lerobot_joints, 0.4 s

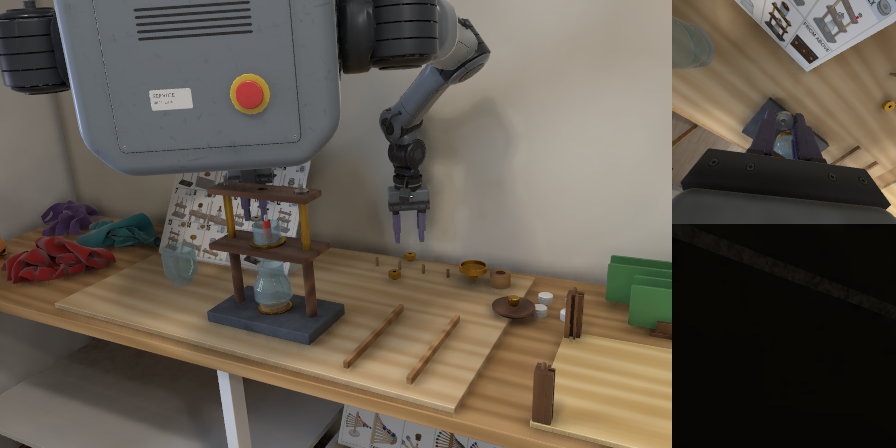R joints 82 27 -123 59 -54 11 127, 578 -303 76, 1 0 -100, 1 -100 0, 47. L joints 90 14 -109 92 -71 -1 -12, 465 44 193, 1 -1 -100, 2 -100 1, 26. Torso joints 588. Base. Camera -848 -170 611, 94 3 -33, 1 -100 -7
{"right_j1.pos": 81.6, "right_j2.pos": 27.4, "right_j3.pos": -123.2, "right_j4.pos": 58.7, "right_j5.pos": -53.6, "right_j6.pos": 11.4, "right_j7.pos": 127.0, "right_grip.pos": 50, "left_j1.pos": 89.8, "left_j2.pos": 14.4, "left_j3.pos": -108.6, "left_j4.pos": 91.6, "left_j5.pos": -70.8, "left_j6.pos": -1.0, "left_j7.pos": -11.9, "left_grip.pos": 27, "t1.pos": 588.5, "forward.pos": 0.0, "left.pos": 0.0, "turn_left.pos": 0.0}

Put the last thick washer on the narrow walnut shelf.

{"right_j1.pos": 81.5, "right_j2.pos": 27.3, "right_j3.pos": -123.2, "right_j4.pos": 58.5, "right_j5.pos": -53.5, "right_j6.pos": 11.4, "right_j7.pos": 126.9, "right_grip.pos": 50, "left_j1.pos": 106.9, "left_j2.pos": 17.2, "left_j3.pos": -110.9, "left_j4.pos": 107.2, "left_j5.pos": -70.0, "left_j6.pos": 10.9, "left_j7.pos": -0.2, "left_grip.pos": 0, "t1.pos": 589.6, "forward.pos": 0.0, "left.pos": 0.0, "turn_left.pos": 0.0}
